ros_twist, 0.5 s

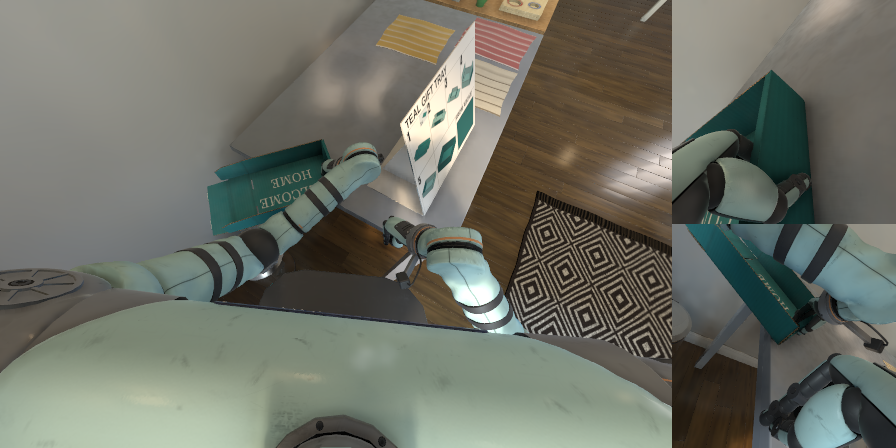R 274 -101 886, -1 -1 -100, 84 54 -1, 0, tips 11 40 101, 21 39 104, 2 40 105. L 471 55 821, 0 0 -100, -59 -81 0, 0, tips 29 -43 99, 15 -50 104, 4 -39 100. Base. Head 6 63. Camera 90 5 1400, 38 5 -92, 10 -100 -1

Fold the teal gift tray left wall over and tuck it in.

right_twist: {linear: {x: 0.000, y: 0.000, z: 0.000}, angular: {x: 0.00, y: 0.00, z: 0.00}}
right_gripper: {position: 0.000}
right_thumb: {thumb_x: -0.002, thumb_y: -0.001, thumb_z: -0.001}
right_index: {index_x: 0.000, index_y: 0.000, index_z: 0.000}
right_middle: {middle_x: 0.000, middle_y: 0.000, middle_z: 0.000}
left_twist: {linear: {x: 0.001, y: 0.004, z: 0.000}, angular: {x: 0.00, y: 0.00, z: 0.00}}
left_gripper: {position: 0.000}
left_thumb: {thumb_x: 0.000, thumb_y: 0.000, thumb_z: 0.000}
left_index: {index_x: 0.000, index_y: 0.000, index_z: 0.000}
left_middle: {middle_x: 0.000, middle_y: 0.000, middle_z: 0.000}
cmd_vel: {linear: {x: 0.000, y: 0.000}, angular: {z: 0.000}}
head: {pan: 0.00, tilt: 0.00}
